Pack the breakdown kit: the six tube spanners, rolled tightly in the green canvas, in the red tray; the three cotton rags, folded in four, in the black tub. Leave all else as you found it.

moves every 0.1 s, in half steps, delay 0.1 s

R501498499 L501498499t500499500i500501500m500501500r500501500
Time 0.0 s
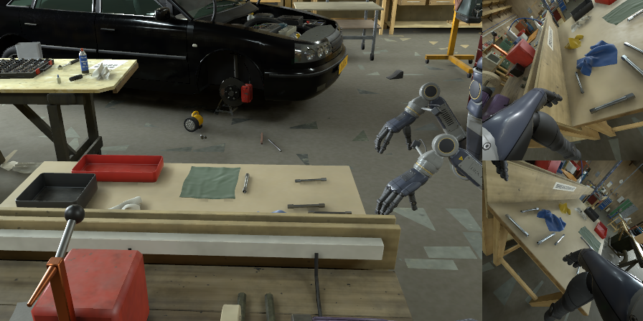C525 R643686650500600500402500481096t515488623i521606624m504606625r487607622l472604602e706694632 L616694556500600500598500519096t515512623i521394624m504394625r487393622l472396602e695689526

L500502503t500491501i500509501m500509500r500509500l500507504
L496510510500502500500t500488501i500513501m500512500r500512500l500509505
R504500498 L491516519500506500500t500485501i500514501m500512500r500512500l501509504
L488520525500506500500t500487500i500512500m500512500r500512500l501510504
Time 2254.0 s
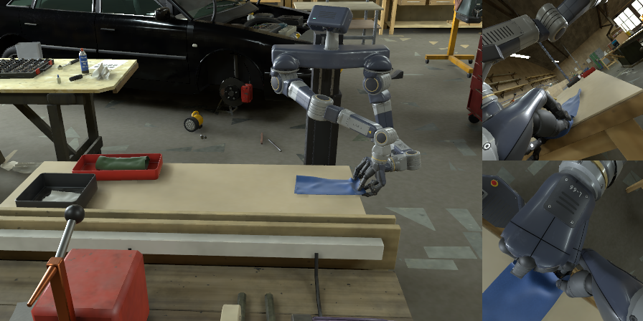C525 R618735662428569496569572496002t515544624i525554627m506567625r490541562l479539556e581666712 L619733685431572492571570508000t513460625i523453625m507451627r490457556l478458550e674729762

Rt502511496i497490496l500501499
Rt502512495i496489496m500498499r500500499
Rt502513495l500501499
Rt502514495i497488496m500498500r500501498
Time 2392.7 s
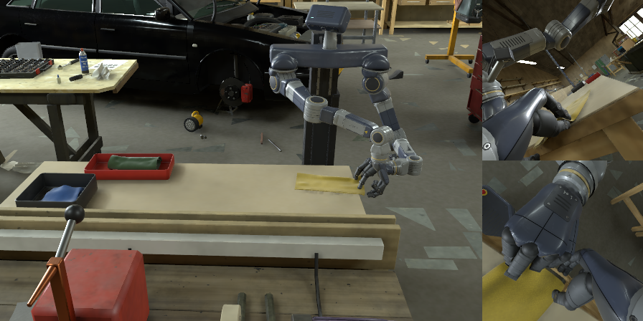C525 R623736662438578495579562495035t515522624i524572625m507572625r490541566l478539559e576667711 L620734686424564491564577508000t514461626i524451625m507448626r489458556l478458551e683724764

hold
hold
R493498505t500499500i500501500m499501500
R489500503500500503500
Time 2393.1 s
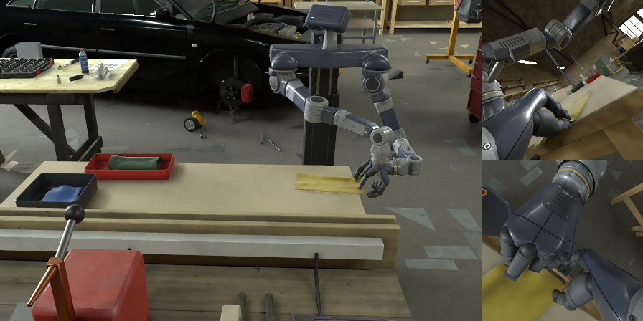C525 R623736662438578495579562495036t515521624i524572625m507572625r490541566l478539559e576667711 L620734686424564491564577508000t514461626i524451625m507448626r489458556l478458551e683724764

R485500505m500501500
R485500505500500503500
R480498504e486496492
R480498504e484494491
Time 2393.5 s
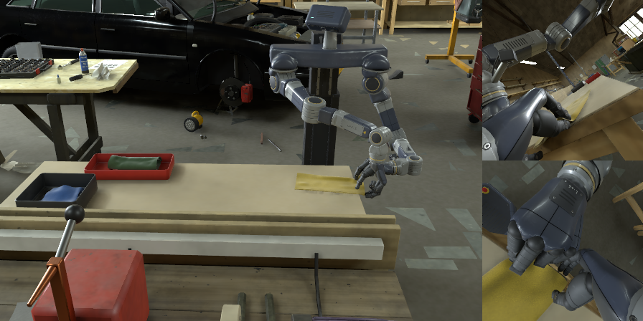C525 R619736662436577495577564495037t515521624i524573625m506573625r490541566l478539559e573667710 L620734686424564491564577508000t514461626i524451625m507448626r489458556l478458551e683724764

R483498504
R483498504499500501500
R483496504500500503500
R486494503502500504500
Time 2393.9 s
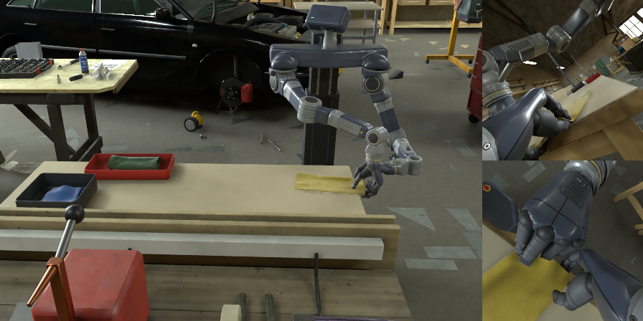C525 R616736662436576495576564495037t515521624i524573625m507573625r490541566l478539559e569666709 L620734686424564491564577508000t514461626i524451625m507448626r489458556l478458551e683724764

R493490502500500508500
R499486501499500510500
R500484503499500510500
R500486503500500508500
